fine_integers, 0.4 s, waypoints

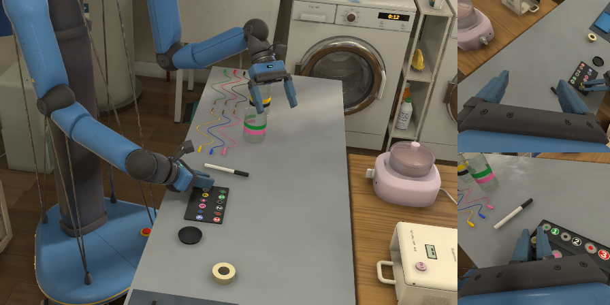R 526 16 35, 18 83 -52, 98 -21 1, 15. L 548 258 191, 67 -26 -69, -36 -93 0, 94. Camera 1404 -853 967, -56 61 -56, 71 70 6
52612,1635,3470,-17943,-14590,-10094,1472,54823,25785,19072,27213,-5084,11616,9400

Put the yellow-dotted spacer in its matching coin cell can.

52503,1487,2416,-18044,-14310,-10279,1186,54837,25811,19045,27216,-5081,11612,9400
